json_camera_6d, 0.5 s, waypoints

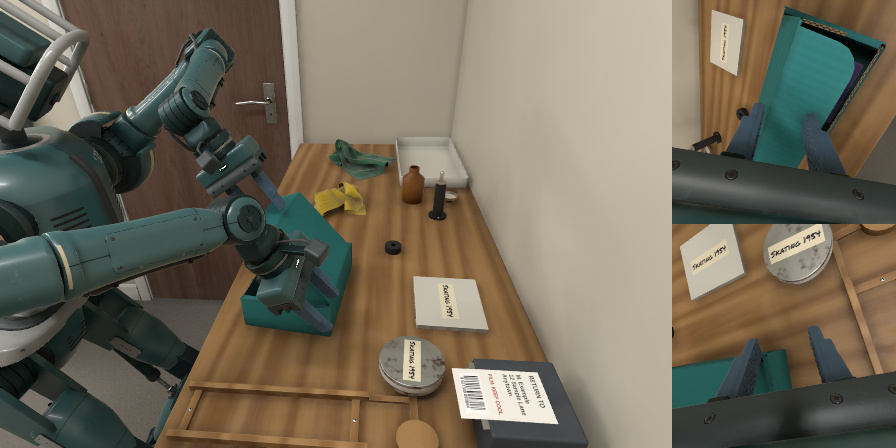R -14 129 637, 55 64 53, -17 71 -68, 50. L -121 -26 734, 58 73 37, -81 46 35, 40. Base. Camera 539, -2 -86 -50
{"right": {"position": [-0.014, 0.129, 0.637], "rotation": [0.818, -0.285, -0.500, -0.168, 0.712, -0.681], "gripper": 0.050}, "left": {"position": [-0.121, -0.026, 0.734], "rotation": [-0.083, 0.505, -0.859, -0.813, 0.463, 0.352], "gripper": 0.040}, "base": [0.000, 0.000, 0.000]}

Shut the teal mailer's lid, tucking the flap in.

{"right": {"position": [0.016, 0.107, 0.694], "rotation": [0.963, -0.055, -0.265, -0.123, 0.784, -0.609], "gripper": 0.050}, "left": {"position": [-0.119, -0.025, 0.735], "rotation": [-0.084, 0.501, -0.861, -0.806, 0.474, 0.355], "gripper": 0.040}, "base": [0.000, 0.000, 0.000]}
